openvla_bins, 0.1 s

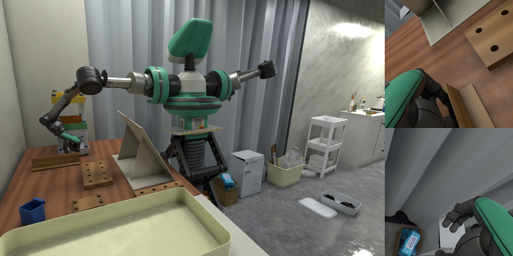R 292 -235 1699, -4 96 26, -11 -26 96, 36, tips 15 21 124, 24 73 126, 6 73 126, -10 40 66, -21 39 60. L -632 150 1099, -14 98 15, -82 -2 -57, 1, tips 15 -34 124, 16 -57 125, 7 -44 65, -10 -41 58, -21 -40 53. Base. Camera 479, 4 -97 -25

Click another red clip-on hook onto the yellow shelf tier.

128 128 128 128 128 128 95 128 128 128 128 128 128 128 128 128 128 128 128 128 128 128 128 121 126 128 128 128 0 128 128 128 128 128 128 128 128 128 128 128 128 128 128 128 128 128 128
